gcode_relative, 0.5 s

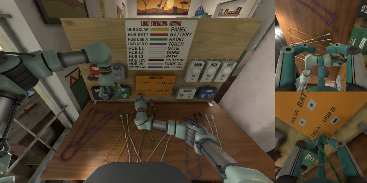R 690 -19 139, 100 3 3, 3 -13 -99, 1, tips 0 -9 146, 7 5 144, -6 5 146. L 532 158 269, 0 0 -100, 87 50 0, 32, tips 0 24 132, 21 -12 132, -21 -12 133. Base. Head 0 36. Camera 111 1 608, 81 0 -59, 0 -100 0

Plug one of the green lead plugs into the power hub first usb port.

T1 G91 G1 X-10.3 Y0.9 Z-0.1 A0.0 B0.0 C0.0 S4.0
T2 G91 G1 X1.2 Y0.0 Z-0.6 A0.0 B0.0 C0.0 S32.2
